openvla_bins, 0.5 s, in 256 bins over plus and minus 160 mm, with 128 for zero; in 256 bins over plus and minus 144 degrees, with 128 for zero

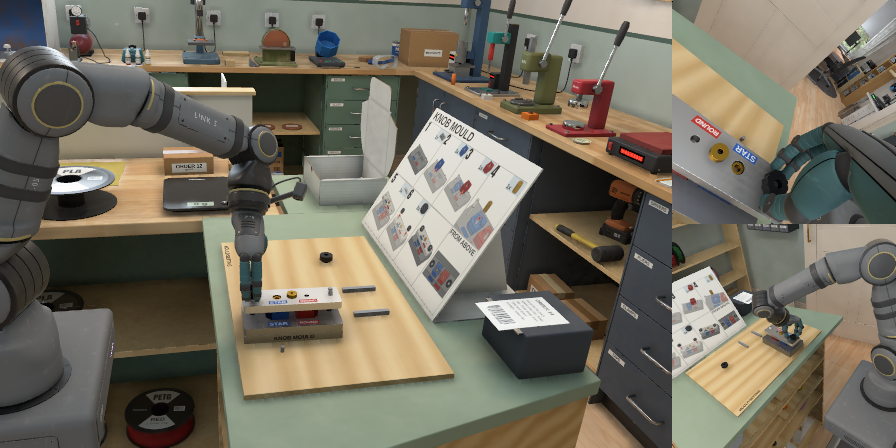R -125 98 926, -4 91 40, 0 40 -92, 23, tips 12 21 104, 20 57 105, 5 56 105. Base. Camera 1398, 5 -92 -39

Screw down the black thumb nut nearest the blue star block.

128 126 127 131 76 106 108 129 123 128 128 133 128 128 133 128 128 128 128
